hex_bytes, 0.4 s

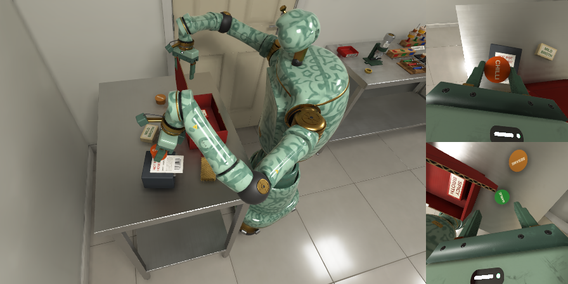R -86 658 950, -5 99 -11, -82 2 57, 72. L -126 608 461, -37 93 1, 4 0 100, 51. Base. Camera 809, 5 77 64, 100 -7 0

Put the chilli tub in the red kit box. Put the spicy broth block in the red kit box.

A61B829EA8618804B35902D3ACF7D47697E798F901800800800
